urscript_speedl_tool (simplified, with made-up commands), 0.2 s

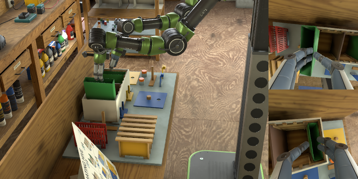R -156 907 1859, -30 91 29, 23 -22 95, 20, tips 0 -19 145, 12 18 147, -12 18 146. L -197 841 1610, -11 99 0, 16 2 99, 0, tips 0 7 144, 12 -7 146, -12 -7 146. Base. Camera 1089, -2 49 87, 100 4 0

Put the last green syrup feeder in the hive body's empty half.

right: speedl(in_tool([0.000, 0.000, 0.000, 0.00, 0.00, 0.00]), a=5)
right: rq_move(213)
right: set_thumb([0.000, 0.000, 0.000])
right: set_index([0.000, 0.000, 0.000])
right: set_middle([0.000, 0.000, 0.000])
left: speedl(in_tool([0.012, -0.015, 0.008, 0.07, -0.04, 0.01]), a=5)
left: rq_move(255)
left: set_thumb([0.000, 0.000, 0.000])
left: set_index([0.000, 0.000, 0.000])
left: set_middle([0.000, 0.000, 0.000])
set_base([0.000, 0.000, 0.00])
